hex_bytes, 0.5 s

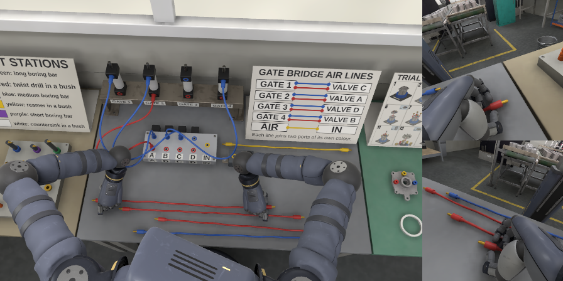R 194 1190 260, 40 91 0, -1 0 -100, 10, tips 18 29 106, 18 65 108, 6 43 74, -10 41 66, -22 39 60. L -391 1190 283, -41 91 0, 2 0 100, 10, tips 17 -29 106, 18 -65 107, 7 -43 74, -10 -40 66, -21 -39 60. Base. Camera 1191, 0 92 40, 100 0 0

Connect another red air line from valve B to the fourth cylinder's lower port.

7E87FF83B800800800E5C8008008008008008008008008008008008008008008007E280383D800800800E5280080080080280280C800800800800800800800800800800800800
